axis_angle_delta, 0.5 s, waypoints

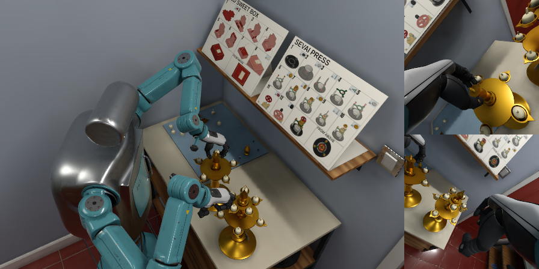R 428 -203 418, 0 0 -100, 90 44 0, 31, tips 16 15 107, 16 78 107, 6 43 74. L 422 135 303, 1 0 -100, -95 -30 -1, 33, tips 15 -22 125, 24 -70 126, 7 -70 125. Base. Camera 420 -787 1347, -4 70 -71, 100 5 -1

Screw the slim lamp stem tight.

right position: 0.0 0.0 0.0; gripper: 3.0; thumb: 0.0 0.0 0.0; index: 0.0 0.0 0.0; middle: 0.0 0.0 0.0
left position: 0.0 0.0 -0.1; rotation: 0.01 0.07 -1.00 5.0; gripper: 1.2; thumb: 0.0 -0.8 0.0; index: 0.0 0.8 0.0; middle: 0.0 0.4 0.0
base: 0.0 0.0 0.0
